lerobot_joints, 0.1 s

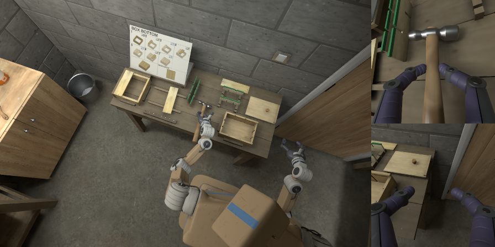R joints 10 -7 -6 120 12 -75 74, 514 -213 206, 81 12 -57, 14 -99 0, 59, tips 0 -38 146, 0 38 147. L joints 22 11 -30 78 34 -59 78, 563 327 49, 66 31 -68, 2 -92 -40, 15, tips 0 16 145, 0 -16 146. Torso joints 577. Base. Camera 52 248 1385, 29 12 -95, 34 -94 -1
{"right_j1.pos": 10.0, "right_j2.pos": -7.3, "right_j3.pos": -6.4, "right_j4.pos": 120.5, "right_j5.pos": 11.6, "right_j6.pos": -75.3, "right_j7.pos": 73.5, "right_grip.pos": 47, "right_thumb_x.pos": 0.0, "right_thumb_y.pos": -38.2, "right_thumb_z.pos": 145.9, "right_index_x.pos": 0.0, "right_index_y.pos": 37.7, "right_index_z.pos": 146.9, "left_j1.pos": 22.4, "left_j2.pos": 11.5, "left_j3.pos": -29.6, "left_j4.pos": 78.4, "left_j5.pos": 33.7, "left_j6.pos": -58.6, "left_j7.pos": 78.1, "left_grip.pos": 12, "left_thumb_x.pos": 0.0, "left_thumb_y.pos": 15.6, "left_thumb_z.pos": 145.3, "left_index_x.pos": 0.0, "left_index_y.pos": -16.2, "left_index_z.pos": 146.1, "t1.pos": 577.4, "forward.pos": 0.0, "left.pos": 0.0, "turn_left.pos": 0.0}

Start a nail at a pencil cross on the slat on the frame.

{"right_j1.pos": 9.9, "right_j2.pos": -7.3, "right_j3.pos": -6.4, "right_j4.pos": 120.5, "right_j5.pos": 11.6, "right_j6.pos": -75.3, "right_j7.pos": 73.5, "right_grip.pos": 47, "right_thumb_x.pos": 0.0, "right_thumb_y.pos": -38.0, "right_thumb_z.pos": 145.8, "right_index_x.pos": 0.0, "right_index_y.pos": 37.3, "right_index_z.pos": 146.9, "left_j1.pos": 25.0, "left_j2.pos": 13.4, "left_j3.pos": -40.2, "left_j4.pos": 76.0, "left_j5.pos": 42.8, "left_j6.pos": -58.1, "left_j7.pos": 73.3, "left_grip.pos": 0, "left_thumb_x.pos": 0.0, "left_thumb_y.pos": -10.9, "left_thumb_z.pos": 131.3, "left_index_x.pos": 0.0, "left_index_y.pos": 23.3, "left_index_z.pos": 122.0, "t1.pos": 577.5, "forward.pos": 0.0, "left.pos": 0.0, "turn_left.pos": 0.0}
